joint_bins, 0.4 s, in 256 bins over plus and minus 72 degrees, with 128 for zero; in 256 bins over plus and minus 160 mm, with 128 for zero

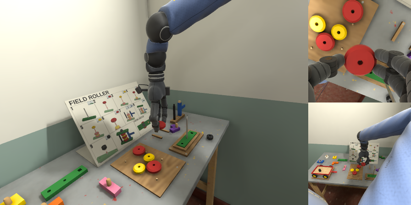R joints 127 3 -119 106 -54 28 -139, 651 158 148, 1 2 -100, 89 -47 0, 49, tips 0 -37 176, 15 34 178, -15 35 178. Torso joints 569. Base. Camera 124 276 423, 93 -19 -32, -22 -97 -7

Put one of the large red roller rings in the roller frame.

132 140 126 134 124 129 142 57 128 128 128 128 128 128 128 128 128 128 128 128 128
